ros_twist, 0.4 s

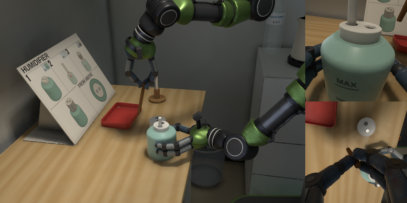R 565 33 202, -3 -11 -99, -100 -3 3, 0, tips 0 -10 145, 12 4 145, -12 10 147. L 508 124 55, 99 -4 -11, -4 -100 0, 82, tips 0 51 145, 12 -49 146, -12 -49 146. Base. Camera 475 941 589, 6 -89 -44, -100 -5 -4

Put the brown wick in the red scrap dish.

right_twist: {linear: {x: 0.133, y: -0.186, z: -0.101}, angular: {x: 0.16, y: -0.46, z: 0.03}}
right_gripper: {position: 0.000}
right_thumb: {thumb_x: 0.000, thumb_y: 0.003, thumb_z: -0.001}
right_index: {index_x: 0.000, index_y: -0.003, index_z: -0.003}
right_middle: {middle_x: 0.000, middle_y: -0.003, middle_z: -0.001}
left_twist: {linear: {x: 0.000, y: 0.000, z: 0.000}, angular: {x: 0.00, y: 0.00, z: 0.00}}
left_gripper: {position: 0.067}
left_thumb: {thumb_x: 0.000, thumb_y: 0.000, thumb_z: 0.000}
left_index: {index_x: 0.000, index_y: 0.000, index_z: 0.000}
left_middle: {middle_x: 0.000, middle_y: 0.000, middle_z: 0.000}
cmd_vel: {linear: {x: 0.000, y: 0.000}, angular: {z: 0.000}}
